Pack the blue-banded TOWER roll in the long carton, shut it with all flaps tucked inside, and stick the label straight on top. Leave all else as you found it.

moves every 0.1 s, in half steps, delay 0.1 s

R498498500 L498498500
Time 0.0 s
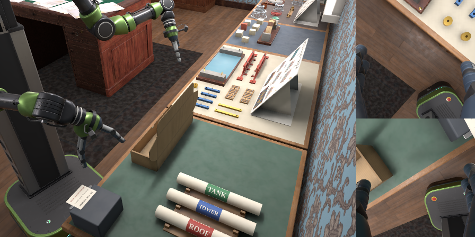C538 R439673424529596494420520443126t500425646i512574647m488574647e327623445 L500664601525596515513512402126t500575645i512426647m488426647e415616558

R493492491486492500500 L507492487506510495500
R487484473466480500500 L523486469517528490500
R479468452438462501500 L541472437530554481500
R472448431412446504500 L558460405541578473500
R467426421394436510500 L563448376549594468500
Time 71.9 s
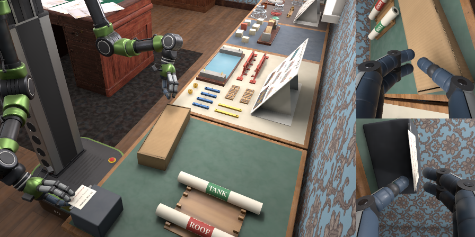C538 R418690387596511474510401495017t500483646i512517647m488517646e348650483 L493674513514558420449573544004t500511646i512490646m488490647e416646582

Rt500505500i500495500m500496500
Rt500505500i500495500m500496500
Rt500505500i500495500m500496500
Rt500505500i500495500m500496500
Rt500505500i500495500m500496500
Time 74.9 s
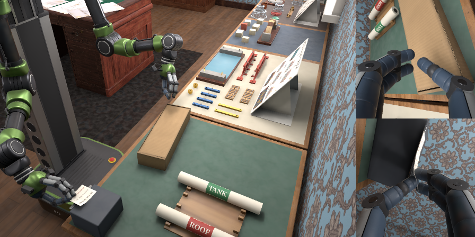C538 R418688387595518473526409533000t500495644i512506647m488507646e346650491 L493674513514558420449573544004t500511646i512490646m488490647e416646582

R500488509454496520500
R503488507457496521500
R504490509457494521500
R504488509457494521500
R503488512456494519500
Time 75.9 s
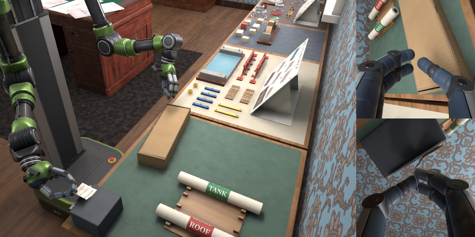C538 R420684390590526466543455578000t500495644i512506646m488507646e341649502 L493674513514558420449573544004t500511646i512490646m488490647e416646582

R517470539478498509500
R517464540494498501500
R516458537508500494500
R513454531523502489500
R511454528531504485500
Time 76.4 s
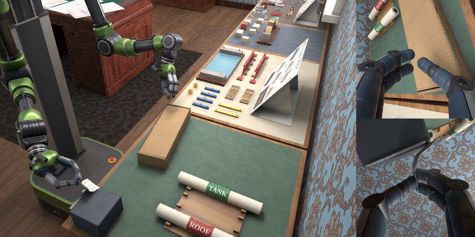C538 R423678398589527463544472585000t500495644i512506646m488507646e337648507 L493674513514558420449573544004t500511646i512490646m488490647e416646582

R509458522532504484500
R506466517529502486500
R503478512
R501486506511500495500
hold
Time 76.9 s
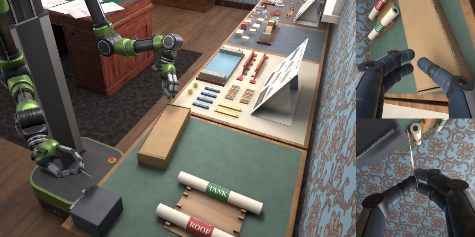C538 R425671402591526466542452577000t500495644i512506646m488507646e336648508 L493674513514558420449573544004t500511646i512490646m488490647e416646582

hold
hold
Rt500526483i500474485
hold
hold
R497500499
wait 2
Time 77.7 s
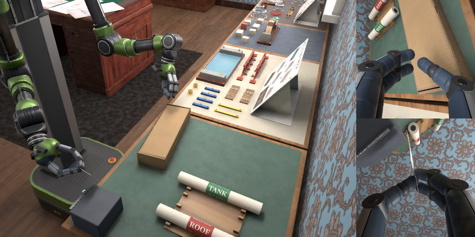C538 R425670402591526467542450576000t500495644i512506646m488507646e336648508 L493674513514558420449573544004t500511646i512490646m488490647e416646582

hold
R513498518504500500500 L500500500
R532498538511500499500 L501500497499500503500
R556498566520502499500 L501502493498498505500
R573498587529502499500 L502502490497496508500
R584498599533502499500 L504504489497496508500
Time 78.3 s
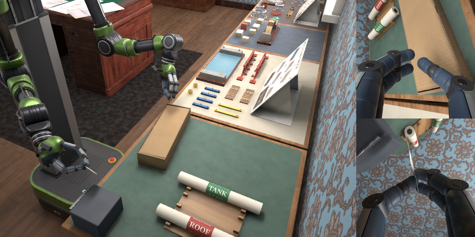C538 R429670406591527468542446573000t500495644i512506646m488507646e335648507 L494674513513558420448573544004t500511646i512490646m488490647e417646582

R588500604536500500500 L504504489498496510500
R588502604538500500500 L503506488498496510500
R589502606538500501500 L505504487496496511500
R587504607540500500500 L504506485496496511500
R589504606543500501500 L505504487496496511500
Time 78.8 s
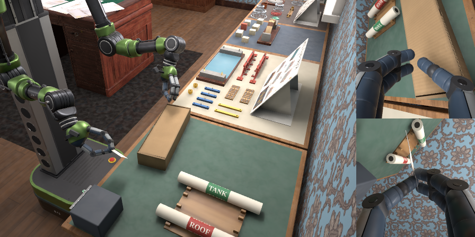C538 R446671427590534474543430558000t500495644i512506646m488507646e333649501 L495676510512558419442570541004t500511646i512490646m488490647e419645581

R587506607545500501500 L504506485497496512500
R586506605547500500500 L504506485497496512500
R583506602547502501500 L506506484498496514500
R578508598547502501500 L506506484496496515500
R573510591546506504500 L504506485498496514500
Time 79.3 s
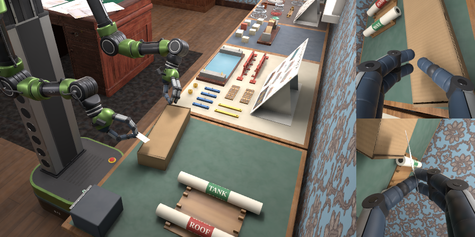C538 R464672447590540483544417534000t500495644i512506646m488507646e342650493 L496677507509557418435566538004t500511646i512490646m488490647e423644579

R567512588546512507500 L504504485497496512500
R560516582544516512500 L504504485497496512500
R554518578543516515500 L505504487498496514500
R547522569543516515500 L505504487498496514500
R540526560540516514500 L505504487498496514500
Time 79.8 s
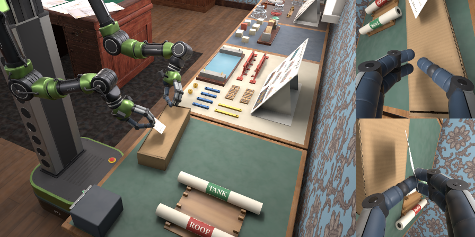C538 R477675465586549489550413503000t500495644i512506646m488507646e355650490 L497678504506556417428560535004t500511646i512490646m488490647e427642577

R532534547529512510500 L504506485498496514500
R524538535 L504506485497496512500
R512540521508502503500t500526484i500474484m500476486
R505536511
R499532503502500499500 L499500498499500503500
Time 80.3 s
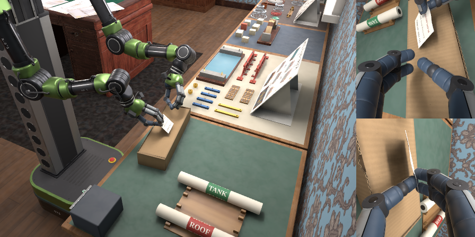C538 R484682474582557492555418484000t500495644i512506646m488507646e363648489 L498680501503555417422553532004t500511646i512490646m488490647e430641576

R497524499
hold
L498498501
hold
R497500499
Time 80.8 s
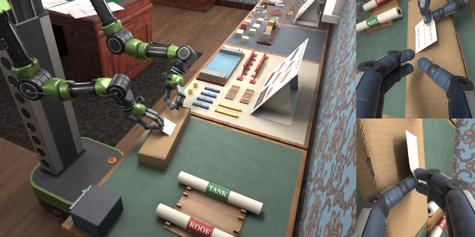C538 R484687474582556493555418483000t500495644i512506646m488507646e363649489 L498680500502555416421552532004t500511646i512490646m488490647e431640575

hold
hold
hold
L498502487
R498500501 L499506471503502501500
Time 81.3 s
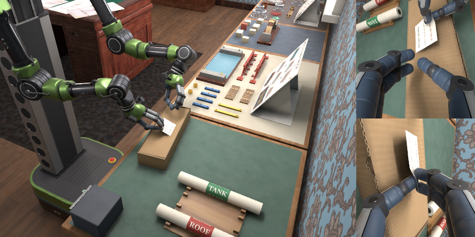C538 R484687474582556493555418483000t500495644i512506646m488507646e363649489 L498680501502555416421552532004t500511646i512490646m488490647e431640576

L501510451504504503500
R498502501 L503514437505506506500
R500504500 L500518427503506507500
R500504500 L500520427503506507500
L495520436503506505500
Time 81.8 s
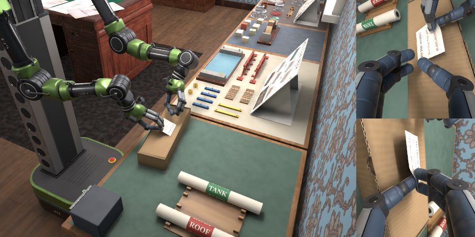C538 R484688474582556493555418483000t500495644i512506646m488507646e363649489 L499682491499557418421550535004t500511646i512490646m488490647e436636570

R498500501 L494516447
L492514455
L491514462
L491516471
L492520479
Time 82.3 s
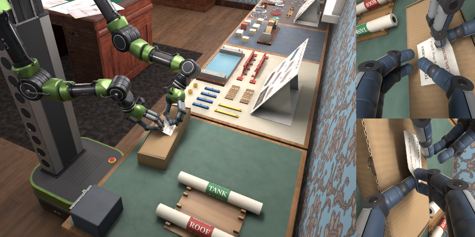C538 R484688474582556493555418483000t500495644i512506646m488507646e363649489 L498686480495557418420547538004t500511646i512490646m488490647e441631563

L494520487
Rt500525485 L495520494
L496518497
L497518499
hold
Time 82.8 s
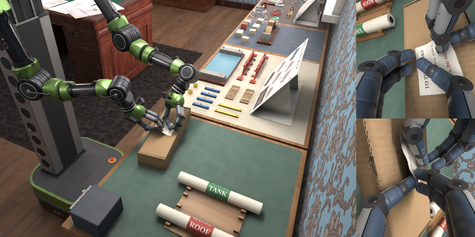C538 R484689474582557493555418483000t500495645i512505646m488507646e363648489 L497689477495557418420547538002t500509645i512490646m488490647e442630561

Lt500504502
L498512501t500506502
Lt500507503
Lt500508503
hold
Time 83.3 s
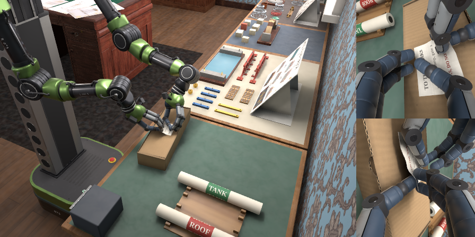C538 R484689474582557493555418483000t500495645i512505646m488507646e363648489 L497690477495557418420547538000t500507644i512490646m488490647e443629560

R500494500500500504500t500514493i500487493m500487493 Lt500509504
R500492500501498511500t500501500i500500501m500499500 Lt500510504
R504488500501494524500t500499500i500502500m500501500 Lt500511504m500499500
R506488499501490535500t500498500i500503500m500503500
R508488498501488544500t500498499i500504500m500504500 Lt500511504
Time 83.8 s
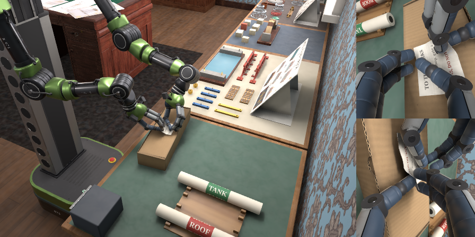C538 R485688474578562494561422484000t500492646i512506647m488508646e366648489 L497690477495557418420547538001t500508644i512490646m488490646e443629560

R507490497503488547500t500493499i500508500m500508500
R507490497502486546500t500492499m500506500 Lt500512504
R507492497502486537500t500493499i500506500m500503500 Lt500513504m500501500
R505494497500488527500t500495499
R502494499498490514500 Lt500513504
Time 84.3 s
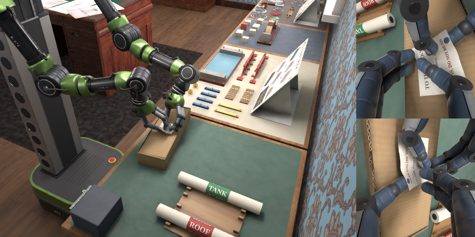C538 R486687474557582501582443490015t500482645i512514646m488515646e383642486 L497690477495557418420547538002t500509645i512490646m488490647e443629561

R499496498499492507500 Lt500513504
Rt500501500 Lt500514504
Rt500502500
Rt500503500
Lt500514505
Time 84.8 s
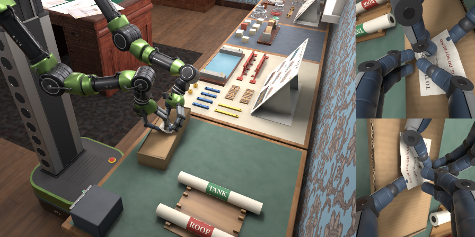C538 R486686474553585503585447494016t500481645i512515646m488514646e387640485 L498689477495557418420548537003t500510645i512490646m488490647e443629561

Rt500503500
Lt500515505
R496498502499500498500
R493498503
R487498504
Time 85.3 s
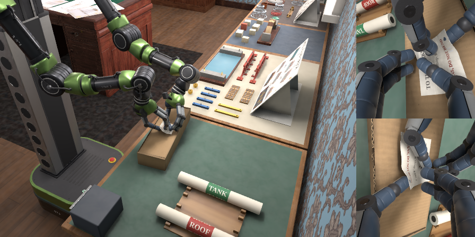C538 R486686474553584503584447494013t500484645i512515646m488514646e387640485 L498689477495557418420548537003t500510645i512490646m488490646e443629561

R480500505501500497500t500501500
R475500503500500496500 Lt500515504
R473498500 Lt500515504
R471496494 Lt500515504
R468494489499502498500
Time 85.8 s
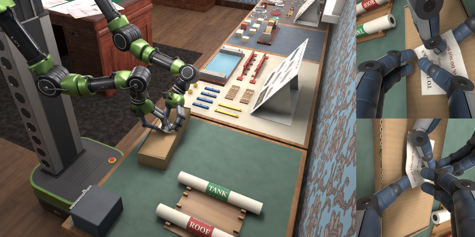C538 R483686474556583503583445494012t500485646i512515646m488514646e383642486 L497689477495556418420548537005t500512646i512490646m488490646e443629561

R460490477500506496500
R452484465500508491500t500499500 Lt500513504
R456484459502510490500
R462486463502508490500 Lt500512504
R477490476
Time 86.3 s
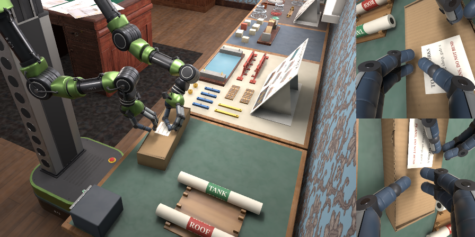C538 R475684469559580500580441490013t500484646i512515646m488514646e375645486 L497689477495556418420548537005t500512646i512490646m488490646e443629561

hold
R496498495
hold
hold
Lt500512504
hold
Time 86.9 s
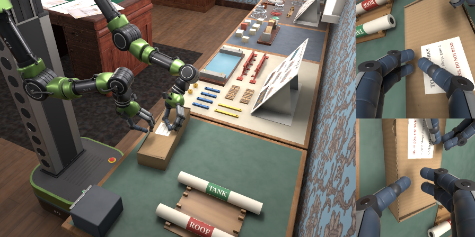C538 R473683467561579500579439489013t500484646i512515646m488514646e371646485 L497689477495556418420548537005t500512646i512490646m488490646e443629560

hold
R503502501
hold
hold
Lt500512503
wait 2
R490488478498502496500t500491500i500508500m500509500 L498508505
R479476457498502492500t500483500i500517500m500517500 L498500510504500498500
R467460427496500487500t500476500i500524500m500525500 L496492511507502488500t500511504
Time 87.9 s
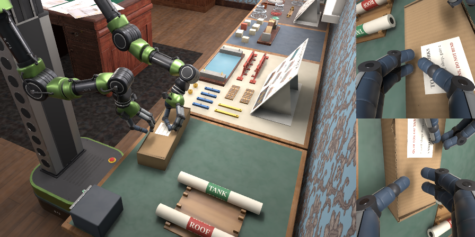C538 R473683465562579499578439489020t500481646i512518646m488518646e371646485 L497689477495556418420548537005t500512646i512490646m488490646e443629561

R461446410493492481500t500473500i500528500m500528500 L491488513511504477500
R458442405489482481500t500472500i500529500m500529500 L486486511517508456500
R461440406486472485500t500472500i500529500m500528500 L483486506520510441500t500506501
R468444411485466487500t500472500i500528500m500529500 L481488502525512428500t500503500
R476448418486462489500i500517500m500519500 L481492498526514425500t500501500
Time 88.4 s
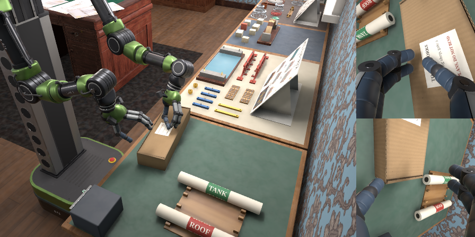C538 R466672448570571502571430500100t500441647i512558648m488558647e366648483 L496687478506564423435561546012t500519648i512490646m488490646e435635563

R484456430488464490500t500489499i500511499m500511499 L482496495526514425500t500498499
R491462444492466493500 L486500494523512433500t500497499
R494474465494476496500 L489508492515508453500t500495498
L493516490t500494498
L492520479504502489500
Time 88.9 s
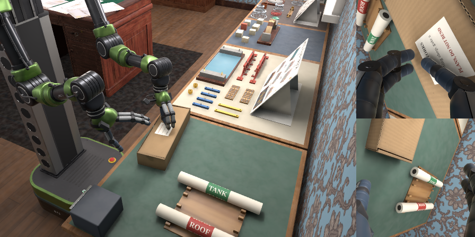C538 R463664436572568514565427520126t500425646i512574647m488574646e368646477 L494687477529568432470574560008t500516647i512490646m488490646e421641565

L488516466t500496499
L478510459
L467506460
L452504479t500503501
L445504502t500504502
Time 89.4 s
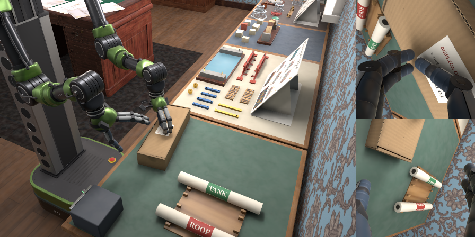C538 R463664436572568514565427521126t500425646i512574647m488574646e369646476 L491690471531567433472574561000t500508644i512490646m488490646e420641562

R498498501 L450504529498500501500t500505502
L465504548t500506502
L484504559t500506502
L505502564t500507503
L518502565t500507503
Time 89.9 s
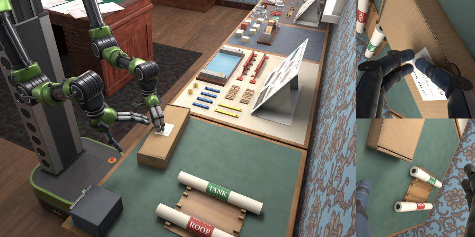C538 R463664435572568514565427521126t500425646i512574647m488574646e369646476 L483690476531567432473574561001t500508644i512490646m488490646e414644567

L528502562t500508503
L538504546
L548504526t500508503
L554504501
L549504481t500509503
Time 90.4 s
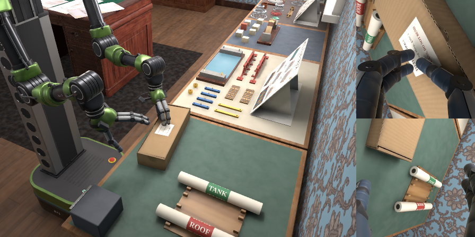C538 R463664435572568514565427521126t500425646i512574647m488574646e369646476 L490689485531567432473575561002t500509645i512490646m488490646e414645571

L523504469
L493506463
L468506462t500510503
L456508464
L462508463t500510503
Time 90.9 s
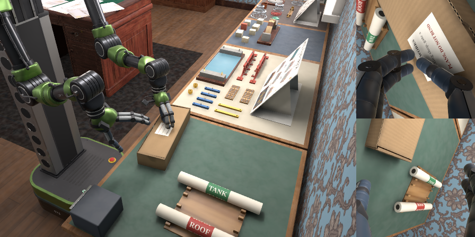C538 R464664436572568514565427521126t500425646i512574647m488574646e369646476 L492689479531567433472574561003t500510645i512490646m488490646e418643567

L473508467t500510503
L485506474
Lt500510503
hold
L496508497t500510503
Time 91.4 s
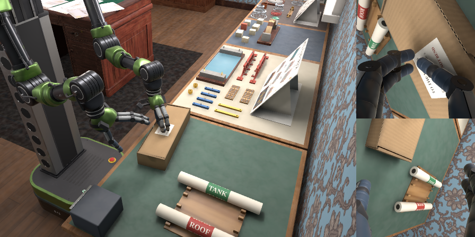C538 R463664435572568514565427521126t500425646i512574647m488574646e369646476 L489689474531567433473574561003t500510645i512490646m488490646e418642565

Lt500510503
hold
L497500499t500520502i500491500m500491500
L496488502t500531500i500483500m500483500
L496468511t500542498i500476500m500475500
L495450527501498502500t500550495i500472500m500472500
L495436554501494506500t500550494i500471500m500471500
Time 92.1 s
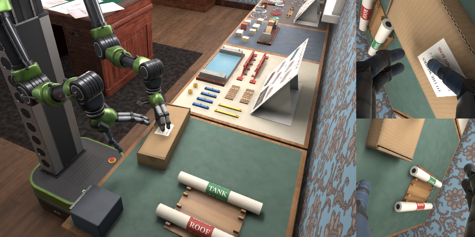C538 R463664435572568514565427521126t500425646i512574647m488574646e369646476 L488685474531567432473575561042t500531644i512473647m488473647e418642564

L496428584498490510500t500549491i500471500m500471500
L501428613497488512500t500544488i500475500m500472500
L504434632497486512500t500530490i500475499m500475499
L505442642495488509500t500500505
L503454648493488503500t500485511
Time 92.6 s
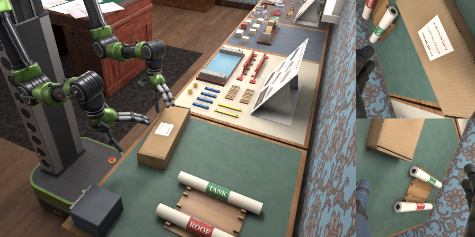C538 R463664435572568514565427521126t500425646i512574647m488574646e369646476 L489672492532568434464573558126t500595633i512432647m488431647e415645572

L502462650489488496500t500481512i500497500
L503470652488488493500
L502476641488488490500
L503482621491490491500t500498501
L503488588
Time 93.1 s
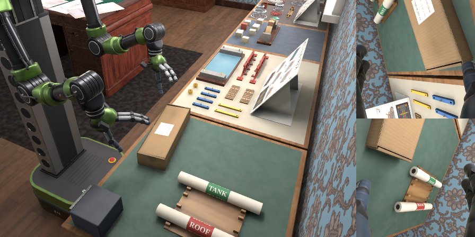C538 R463664435572568514565427521126t500425646i512574647m488574646e369646476 L490665521539562432462578550126t500576645i512426646m488426646e405649585

L502492550497496495500
L500496522
hold
hold
hold
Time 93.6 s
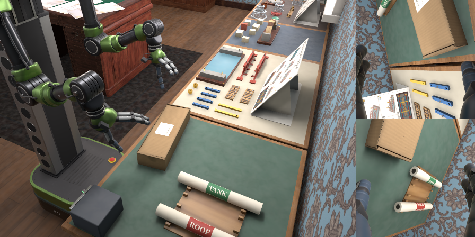C538 R463664435572568514565427521126t500425646i512574647m488574646e369646476 L490664529542560432463580547126t500576645i512426647m488426646e399650589

hold
hold
L499500503
hold
hold
hold
L496498502
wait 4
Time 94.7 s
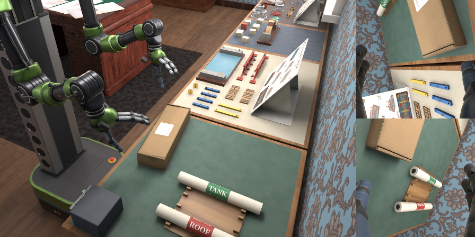C538 R463664435572568514565427521126t500425646i512574647m488574646e369646476 L490664530542560432463580547126t500576645i512426647m488426646e399650589

hold
hold
hold
hold
hold
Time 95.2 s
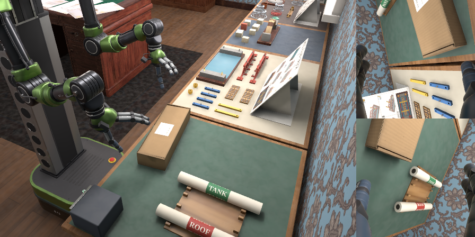C538 R463664435572568514565427521126t500425646i512574647m488574646e369646476 L490664530542560432463580547126t500576645i512426647m488426646e399650589

done
